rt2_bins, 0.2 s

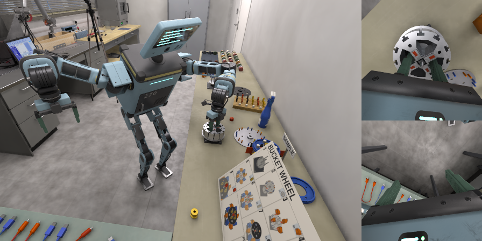R 274 -577 239, 0 0 -100, 0 100 0, 110. L 542 105 74, 1 0 -100, 3 100 0, 43. Base. Camera 1066 -607 708, -62 54 -57, 64 77 3

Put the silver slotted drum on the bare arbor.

0 128 128 128 128 128 128 0 128 128 129 128 128 128 179 128 128 128
